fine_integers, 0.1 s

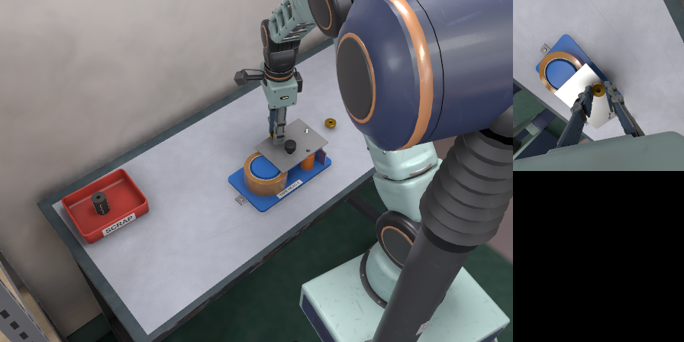R 511 -24 91, 0 0 -100, 97 -25 0, 27. Base. Camera -235 428 997, 56 -30 -77, -47 -88 0
51146,-2392,9122,24812,19254,53,2664,0,0,0

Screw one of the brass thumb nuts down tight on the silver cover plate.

51118,-2407,9149,28632,12883,46,1709,-13,-4,0
